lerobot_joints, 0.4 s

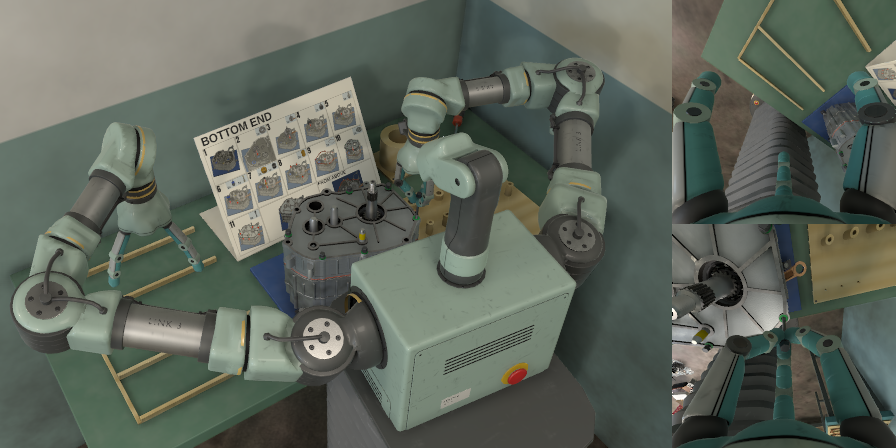R joints 104 41 -95 121 -113 109 -11, 410 -170 240, -1 -1 -100, -58 -82 2, 1, tips 0 -8 146, 8 4 146, -7 4 147. L joints 117 67 -97 111 -120 128 -11, 409 369 312, 0 0 -100, 98 -19 0, 142, tips 0 82 146, 71 -41 147, -71 -41 147. Torso joints 352. Base. Camera -555 472 1295, 64 -30 -70, -42 -91 0
{"right_j1.pos": 104.2, "right_j2.pos": 41.2, "right_j3.pos": -94.7, "right_j4.pos": 120.7, "right_j5.pos": -112.8, "right_j6.pos": 108.7, "right_j7.pos": -10.9, "right_grip.pos": 1, "right_thumb_x.pos": 0.0, "right_thumb_y.pos": -7.8, "right_thumb_z.pos": 146.4, "right_index_x.pos": 7.9, "right_index_y.pos": 4.3, "right_index_z.pos": 146.3, "right_middle_x.pos": -7.2, "right_middle_y.pos": 4.3, "right_middle_z.pos": 146.6, "left_j1.pos": 116.6, "left_j2.pos": 67.0, "left_j3.pos": -96.8, "left_j4.pos": 111.4, "left_j5.pos": -119.6, "left_j6.pos": 128.0, "left_j7.pos": -11.2, "left_grip.pos": 100, "left_thumb_x.pos": 0.0, "left_thumb_y.pos": 81.7, "left_thumb_z.pos": 146.4, "left_index_x.pos": 70.6, "left_index_y.pos": -40.9, "left_index_z.pos": 146.8, "left_middle_x.pos": -71.4, "left_middle_y.pos": -41.3, "left_middle_z.pos": 146.8, "t1.pos": 352.4, "forward.pos": 0.0, "left.pos": 0.0, "turn_left.pos": 0.0}

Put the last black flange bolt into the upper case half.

{"right_j1.pos": 100.3, "right_j2.pos": 41.4, "right_j3.pos": -96.1, "right_j4.pos": 121.9, "right_j5.pos": -116.0, "right_j6.pos": 105.8, "right_j7.pos": -8.6, "right_grip.pos": 0, "right_thumb_x.pos": 0.0, "right_thumb_y.pos": -0.3, "right_thumb_z.pos": 142.4, "right_index_x.pos": -3.1, "right_index_y.pos": 0.3, "right_index_z.pos": 140.3, "right_middle_x.pos": 3.7, "right_middle_y.pos": -1.2, "right_middle_z.pos": 140.5, "left_j1.pos": 116.6, "left_j2.pos": 67.0, "left_j3.pos": -96.8, "left_j4.pos": 111.4, "left_j5.pos": -119.6, "left_j6.pos": 128.0, "left_j7.pos": -11.2, "left_grip.pos": 100, "left_thumb_x.pos": 0.0, "left_thumb_y.pos": 81.7, "left_thumb_z.pos": 146.8, "left_index_x.pos": 70.5, "left_index_y.pos": -40.8, "left_index_z.pos": 146.8, "left_middle_x.pos": -71.1, "left_middle_y.pos": -40.8, "left_middle_z.pos": 146.7, "t1.pos": 352.3, "forward.pos": 0.1, "left.pos": -0.1, "turn_left.pos": 0.0}
